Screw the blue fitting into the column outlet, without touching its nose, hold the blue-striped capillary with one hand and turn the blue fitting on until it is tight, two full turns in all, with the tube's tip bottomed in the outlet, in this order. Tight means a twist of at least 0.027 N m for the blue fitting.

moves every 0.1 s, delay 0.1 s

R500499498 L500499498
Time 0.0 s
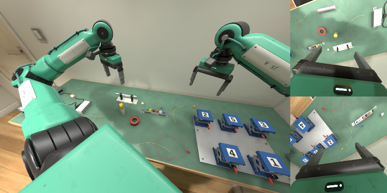C543 R570572341500600499423500564110e618547267 L460572364500600500422500563110e380558337

B500503504
B501512513
B502525525
B503537537
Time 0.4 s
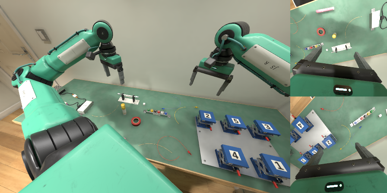C543 R570572341500600500423500564110e616547268 L459571364499600500422499563110e379558339

B503547548
B503555557
B503561562
B503563565
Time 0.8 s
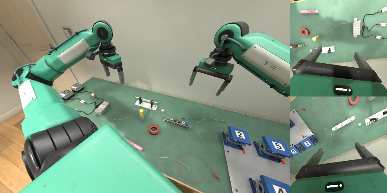C543 R570572341500600499423500564110e617547267 L459572364500600500422500563110e380558337

B503562565
B503559562
B503554557
B503547549
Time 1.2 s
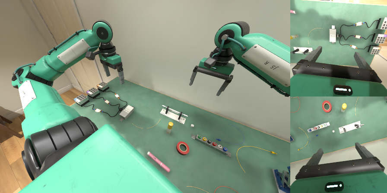C543 R570572340500600499423501564110e619547266 L460572363500600500422500563110e381558337

B503537538
B502525525
B501511512
hold
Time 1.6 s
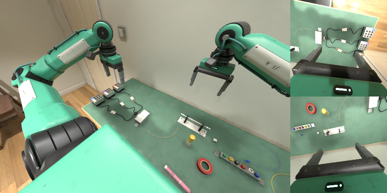C543 R571572340501600499423501564110e620547265 L461572363500600500422500563110e382557336

hold
hold
hold
hold
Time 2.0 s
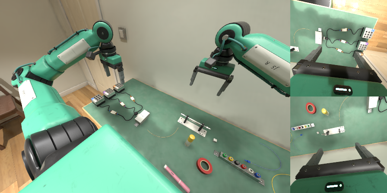C543 R570572341500600499423500564110e618547267 L460572364500600500422500563110e380558337

hold
hold
L501498498
hold
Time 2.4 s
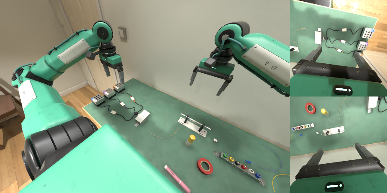C543 R570572341500600499423500564110e618547267 L460572364500600500422500563110e380558337

hold
R497501498500501502500 L500499498499499500500
R495504497500502504500e501503500 L500499497498498500500
R494505496500503505500e502503499 L501499496498497500500
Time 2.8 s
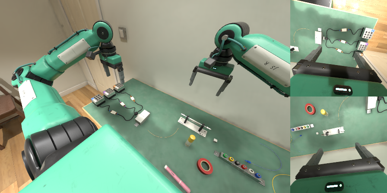C543 R569573340498600499424499565110e619548267 L460572364500600498421501562110e380558337

R493505496500503504500e502501498 L501499496498497500500
R493505496500503504500e501503500 L501499496498498500500
R493504497500503505500e501502500 L501498497498498500500
R492505496499504506495e503502497 L501498496498497499494
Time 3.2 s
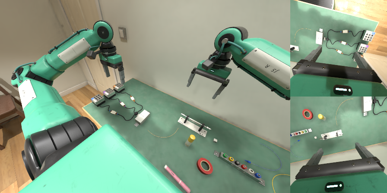C543 R566576340491600499427494568110e620548266 L460572363500600495419503559110e381557338

R488508494498505508500e504502496 L501499495497496499500
R485509493498506509500e504504497 L501498495496495500500
R484509493498507510500e505508497 L501498495496494500500e501497501
R484509493498507511500e504513497 L500499494496493500500e500500500
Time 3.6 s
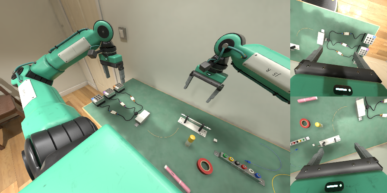C543 R560580338479598498434488574105e622550264 L461572361501600490415506553104e381557338

R484509493497507511500 L499499494495493499500e500503500
R478509490495511515496 L499498493493492499495e500502500
R465512484490519523500 L499498490489486499500
R455510479484526531496 L499498486486481499491
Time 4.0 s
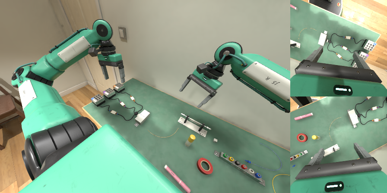C543 R550584334457590496452481586101e625560262 L460571359505598480409512539099e380558337

R455504478478528533500 L500497485484479499500
R461496479475527532497 L500497485484478499496
R467489483472527530500 L500497485484478499500
R474484487470526529496 L500497485484478499495
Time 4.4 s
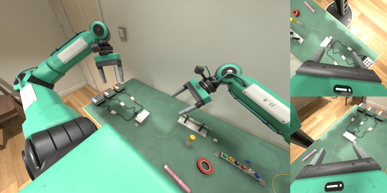C543 R533583326420560495496503600094e627579256 L460570353516591461402519505090e379565335

R480481491468525528500e505530482 L501496486484479499500
R487480496466524527497 L501496487484479498495
R493480500464522526500 L501496487484479498500
R499481504464521526497 L501496487483479499495
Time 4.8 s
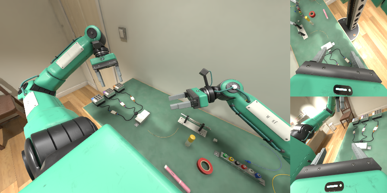C543 R527576325403525506519552583087e630590248 L460569348532580449406519470080e377575332

R504482508463520525500 L503496488483478499500
R509484510463519525497 L506498491484478499494
R513488513462518525500 L511501496485480499500
R518491516462518525497 L520506503487483499491
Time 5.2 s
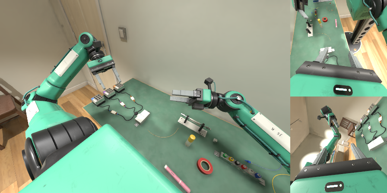C543 R530570329404499527510592538081e633595240 L463569346550566445421509440069e376586327

R523495518462517525500 L532513513492489499500
R526500518462517525497 L539518520496494499493
R529504518462516526500 L542520524498496500500
R532508518462516526496 L541520525499496500493
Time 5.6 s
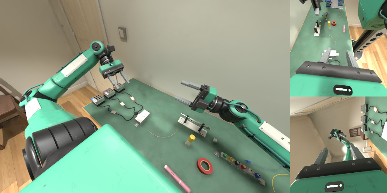C543 R541570338417489554477596485075e638592232 L478576354557561445429504430053e377577331

R534512517463517526500 L541520524499497499500
R537516516463518526500 L542520524499497499493
R539521513464518527500 L542520525499497500500
R541525510464519527494 L542519525500496500493
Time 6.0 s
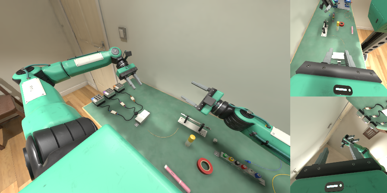C543 R556576345437496578437561452071e644581226 L495585364559560446431502427039e385550342

R542529506465520527500 L542520525500496499500
R543530503466521527497 L541519524499497499495
R543533499467522527500 L537517521499498499500
R543534494468523527497 L532513517500498499500e539487521
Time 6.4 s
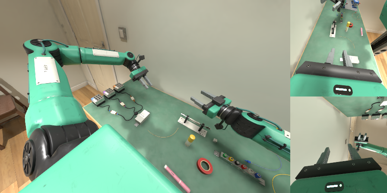C543 R573590347461518590409505459062e648570221 L512594374561558447434501425027e403534353

R544535488469525527500 L523509512500498499500e526499515
R543534482469527526497 L515505507e516505510
R543534477470528525500 L507502503e509505505
R541532472471529525496 L502499500501500500497
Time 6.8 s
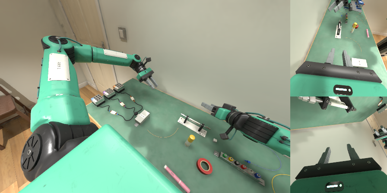C543 R592605340483547587409459504056e650561215 L519597378562558447435501424027e410534357

R541530467472531524500
R539527462472533523497e503489486 Le503498501
R537523457472535521500e502489486 Le503499501
R534518453473536520497e502489485 Le501505502
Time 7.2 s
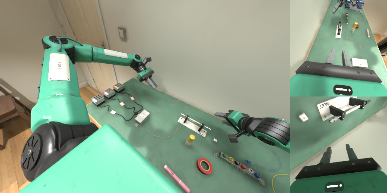C543 R608616325499575566442446561049e651557208 L519597378562558448435501424024e410534357

R531513449474537518500e502491484
R529507446475538516496e501490485
R526501443475539515500e501489483
R524495442474539513496e501488483
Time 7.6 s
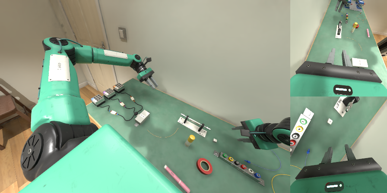C543 R621621303505594533498467595042e652553200 L519598378562558448435501424024e410536357

R520490442474540512500e499488488
R514494451478534509500
R508513467486521505500
R504529484494508502500
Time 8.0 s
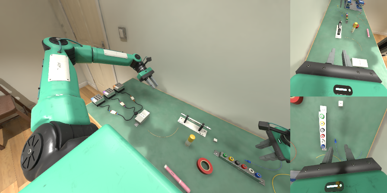C543 R627620284500600502544498590038e652550194 L519597378562558448435501424024e409535357

R502532495498502500500
R501522499
R499510500
hold
